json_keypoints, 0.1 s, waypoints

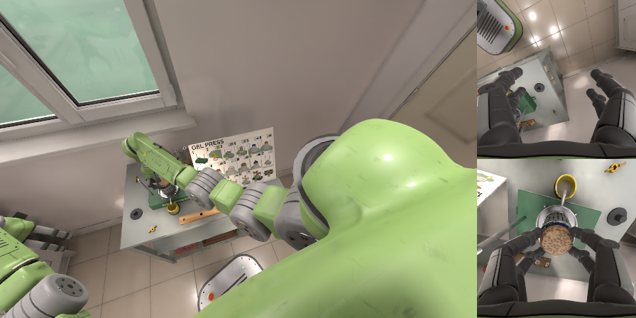R 615 -4 150, 0 0 -100, 8 100 0, 41, tips 19 -28 146, 18 28 147, -18 28 146, -18 -28 146. L 558 375 257, 0 0 -100, 69 73 0, 107, tips 18 62 147, 18 -61 147, -18 -62 147, -18 62 146. Base. Camera 94 -43 851, 47 -36 -81, -61 -79 0
{"right": {"points": [615.2, -4.4, 269.7, 612.8, -34.7, 149.7, 617.8, 26.0, 149.7], "thumb": [18.9, -28.4, 146.4], "index": [18.4, 28.5, 146.6], "middle": [-18.4, 28.1, 146.3], "ring": [-18.4, -28.3, 146.4]}, "left": {"points": [558.4, 375.2, 377.2, 601.9, 421.2, 257.1, 514.5, 328.9, 257.3], "thumb": [18.3, 61.7, 146.8], "index": [18.4, -61.4, 146.9], "middle": [-18.4, -61.9, 146.7], "ring": [-18.4, 62.0, 146.2]}, "base": [0.0, 0.0, 0.000]}

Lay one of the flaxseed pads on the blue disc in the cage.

{"right": {"points": [615.7, -4.0, 270.8, 612.9, -40.5, 150.8, 618.9, 32.5, 150.8], "thumb": [18.8, -34.9, 146.3], "index": [18.4, 35.1, 146.6], "middle": [-18.4, 34.7, 146.2], "ring": [-18.4, -34.8, 146.3]}, "left": {"points": [558.2, 374.3, 377.6, 602.1, 420.7, 257.5, 514.1, 327.8, 257.7], "thumb": [19.0, 62.0, 146.7], "index": [18.4, -61.5, 146.8], "middle": [-18.4, -62.2, 146.7], "ring": [-18.4, 61.6, 146.2]}, "base": [0.0, -0.7, 0.000]}
